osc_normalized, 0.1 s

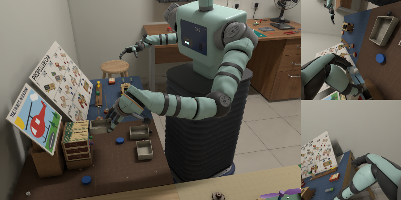R 244 -421 91, 55 78 -30, 80 -59 -5, 81, tips 13 -10 103, 18 89 104, 3 90 105. L 615 176 106, 52 -20 -83, 35 94 0, 47, tips 13 -9 105, 17 -68 106, 3 -69 105. Base. Camera 843 856 637, -43 -74 -52, -86 51 -1

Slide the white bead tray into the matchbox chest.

[0.000, 0.000, 0.000, 0.000, 0.000, 0.000, -1.00, 0.000, 0.000, 0.000, 0.000, 0.000, 0.000, 0.000, 0.000, 0.000, 0.026, -0.008, 0.000, 0.000, 0.000, 0.000, 0.20, 0.000, 0.000, 0.000, 0.000, 0.000, 0.000, 0.000, 0.000, 0.000, 0.000, 0.000, 0.000]
